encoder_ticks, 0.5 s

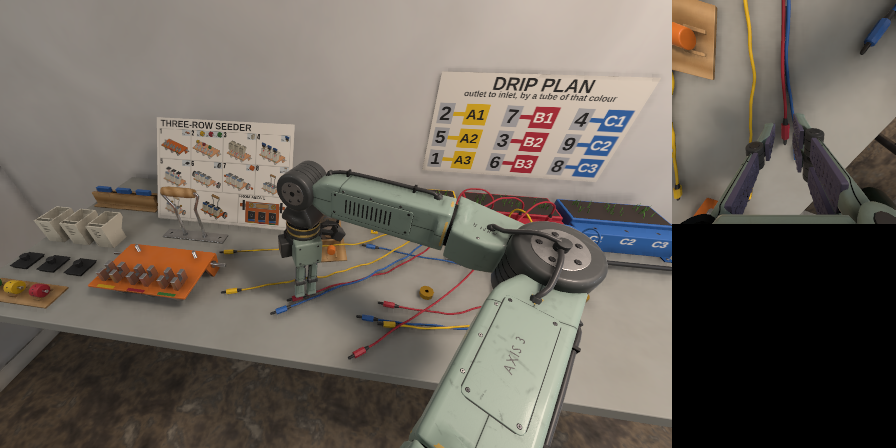R joints 39 99 -86 112 103 -88 -46, 653 152 48, -4 6 -100, -88 -48 0, 22. Torso joints 607. Base. Head 9 38. Camera 242 13 549, 78 12 -62, 16 -99 0
2493,3173,1072,3321,3218,1049,1526,22,607,0,0,2048,2151,2481

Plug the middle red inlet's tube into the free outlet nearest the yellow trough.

2489,3159,1042,3327,3192,1071,1531,22,607,0,0,2048,2151,2481
